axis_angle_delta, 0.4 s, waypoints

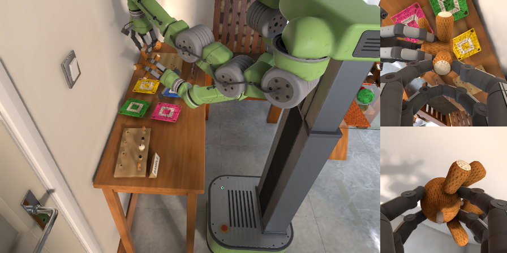R 524 -221 1016, 77 -62 13, 31 55 78, 38, tips 20 -30 145, 18 24 145, -18 22 145, -18 -30 146. L 541 -236 1100, -8 -20 -98, 80 -60 6, 20, tips 19 16 145, 18 -20 146, -18 -5 140, -18 4 140. Base. Camera 319 784 1643, 2 -72 -70, -100 -5 2

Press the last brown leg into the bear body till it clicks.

right position: 0.2 0.3 1.0; rotation: -0.53 -0.74 0.40 1.3; gripper: 2.3; thumb: -0.2 4.6 -2.4; index: 0.0 -5.4 -4.2; middle: 0.0 -5.2 -4.4; ring: 0.0 6.1 -4.3
left position: -0.4 -0.3 -2.1; rotation: 0.10 0.99 0.09 0.7; gripper: 0.5; thumb: 0.0 -4.2 -2.9; index: -0.1 6.0 -5.6; middle: 0.0 4.0 -3.7; ring: 0.0 -4.1 -3.9
base: 0.0 0.0 0.0
